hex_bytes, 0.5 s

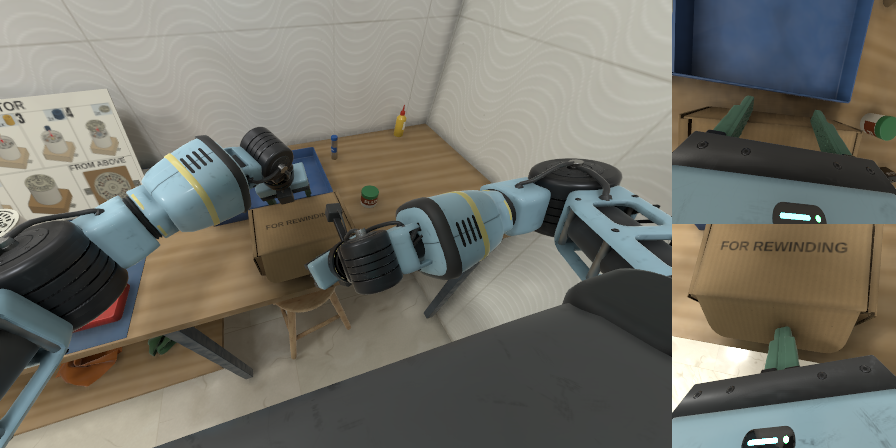R -30 446 277, -37 78 50, 80 0 60, 0. L -117 436 457, 3 91 40, 96 -13 24, 81. Base. Camera 1326, 0 76 65, 100 0 0

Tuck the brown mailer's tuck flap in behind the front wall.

88581D7F4800800800FFC8008008008008008004457FC7FF7FF
